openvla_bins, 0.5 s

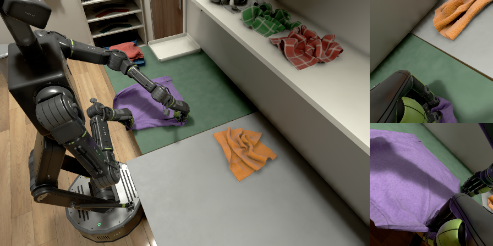R -302 2 1282, 8 60 80, 80 -52 31, 0, tips 14 38 125, 19 50 125, 4 48 126, -12 47 122, -28 49 109. L -12 -15 1316, 1 65 76, -98 15 -11, 0, tips 16 -33 123, 23 -47 124, 4 -44 124, -13 -47 122, -28 -49 109. Base. Camera 1803, 0 -65 -76

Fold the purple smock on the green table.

128 128 128 128 128 128 0 128 128 128 128 128 128 128 128 128 128 128 128 128 128 128 128 121 120 128 128 128 0 128 126 128 128 130 127 128 128 128 128 128 128 128 128 128 128 128 128
